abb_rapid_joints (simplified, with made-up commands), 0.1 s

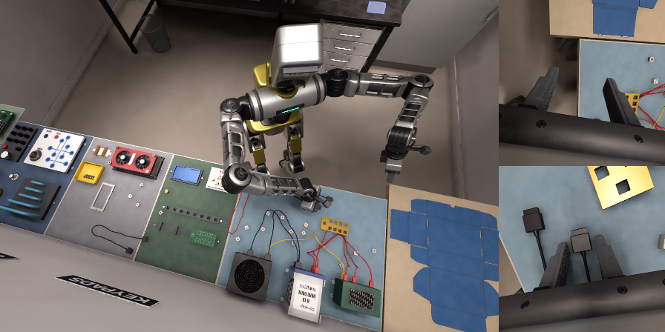R joints 100 15 -121 99 77 -40 43, 468 29 865, 29 33 -90, 75 -66 0, 34. L joints 101 63 -84 116 77 -97 100, 457 303 1055, 38 19 -91, 73 -66 17, 59. Torso joints 392. Base. Camera 579 -273 1935, -34 6 -94, 29 96 -5
T_ROB_R: MoveAbsJ [100.5,15.4,-120.6,98.6,76.8,-40.1,43.1], v10, fine, tool0;
T_ROB_R: g_MoveTo 33.9;
T_ROB_L: MoveAbsJ [101.4,63.4,-83.6,115.6,77.4,-97.3,99.6], v10, fine, tool0;
T_ROB_L: g_MoveTo 59.1;
Set_torso [392.1];
Set_base [0.0,0.0,0.0];

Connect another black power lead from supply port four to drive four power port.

T_ROB_R: MoveAbsJ [100.4,15.4,-120.6,98.5,76.7,-40.1,43.1], v10, fine, tool0;
T_ROB_R: g_MoveTo 0.0;
T_ROB_L: MoveAbsJ [101.4,63.4,-83.6,115.5,77.4,-97.3,99.6], v10, fine, tool0;
